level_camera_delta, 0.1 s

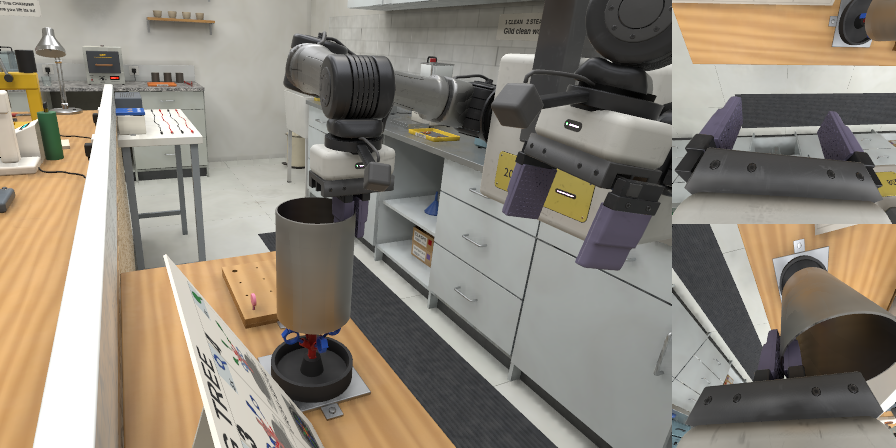R 26 225 565, 0 100 0, -92 0 -40, 6. L 204 147 384, -17 99 0, -24 -4 97, 94. Camera 1306, 1 37 93, 100 -4 0

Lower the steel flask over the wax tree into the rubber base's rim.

R499532499500500501494 L500500500
